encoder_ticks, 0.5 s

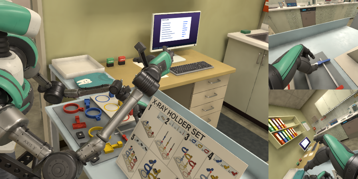R joints 60 34 -19 94 -78 53 -142, 559 -81 1292, -13 98 -16, 94 18 28, 96, tips 15 -12 123, 21 106 124, 4 106 125, -13 107 122, -28 104 102. L joints 32 18 -24 94 25 -62 51, 609 80 882, 13 -54 -83, -97 -23 0, 12, tips 15 -28 124, 15 -66 125, 6 -44 74, -10 -40 66, -22 -39 60. Torso joints 268. Base. Camera 295 -970 1614, 21 87 -45, 98 -20 8
2732,2439,1826,3117,1166,2646,431,96,15,-12,123,21,106,124,4,106,125,-13,107,122,-28,104,102,2413,2253,1772,3112,2338,1347,2628,12,15,-28,124,15,-66,125,6,-44,74,-10,-40,66,-22,-39,60,268,0,0,2048

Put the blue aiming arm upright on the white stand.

2732,2439,1826,3117,1166,2646,431,96,15,-12,123,21,106,124,4,106,125,-13,107,122,-28,104,102,2386,2248,1767,3075,2331,1412,2612,12,15,-28,124,15,-66,125,6,-44,74,-10,-40,66,-21,-39,59,268,0,0,2048
